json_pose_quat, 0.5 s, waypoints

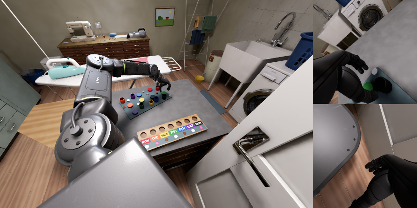R 41 -261 355, -49 -8 -87, 87 -2 -49, 81, tips 13 -10 103, 18 89 104, 3 90 105, -11 90 102, -24 88 86. L 554 471 870, 0 0 -100, -95 32 0, 47, tips 13 -10 105, 20 -69 105, 5 -70 105, -8 -34 55, -18 -32 50. Base. Head 48 47. Camera 105 61 1363, 46 51 -73, 74 -67 0
{"right": {"position": [0.041, -0.261, 0.355], "rotation": [0.147, -0.684, -0.683, 0.208], "gripper": 0.081, "thumb": [0.013, -0.010, 0.103], "index": [0.018, 0.089, 0.104], "middle": [0.003, 0.090, 0.105], "ring": [-0.011, 0.090, 0.102], "little": [-0.024, 0.088, 0.086]}, "left": {"position": [0.554, 0.471, 0.870], "rotation": [0.000, 0.585, -0.811, 0.000], "gripper": 0.047, "thumb": [0.013, -0.010, 0.105], "index": [0.020, -0.069, 0.105], "middle": [0.005, -0.070, 0.105], "ring": [-0.008, -0.034, 0.055], "little": [-0.018, -0.032, 0.050]}, "base": [0.000, 0.000, 0.000], "head": [0.840, 0.817]}

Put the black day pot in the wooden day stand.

{"right": {"position": [0.042, -0.261, 0.355]}, "left": {"position": [0.551, 0.466, 0.824], "gripper": 0.048, "index": [0.020, -0.070, 0.106], "middle": [0.005, -0.069, 0.105], "ring": [-0.008, -0.035, 0.055]}}
